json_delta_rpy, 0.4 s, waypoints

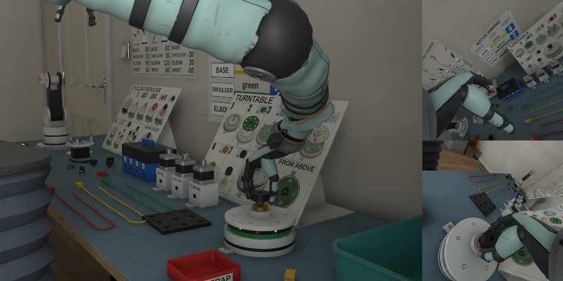R 510 -249 96, 0 -1 -100, 21 98 -1, 38, tips 13 14 104, 21 64 105, 5 65 106. L 478 291 455, -1 0 -100, -100 0 1, 81, tips 13 10 103, 18 -89 104, 3 -90 105. Base. Camera -202 -724 339, 76 64 -16, 64 -76 0

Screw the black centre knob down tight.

{"right": {"position": {"x": -0.2, "y": 2.1, "z": 0.5}, "rotation": {"roll": 0.6, "pitch": 0.3, "yaw": 40.5}, "thumb": {"thumb_x": -0.7, "thumb_y": -0.4, "thumb_z": 0.0}, "index": {"index_x": -1.0, "index_y": 0.0, "index_z": 0.0}, "middle": {"middle_x": -0.5, "middle_y": -0.2, "middle_z": 0.0}}, "left": {"position": {"x": 0.7, "y": 0.5, "z": -0.1}, "rotation": {"roll": -0.2, "pitch": -0.2, "yaw": 0.1}}, "base": {"forward": 0.1, "left": -0.3, "turn_left": 0.0}}
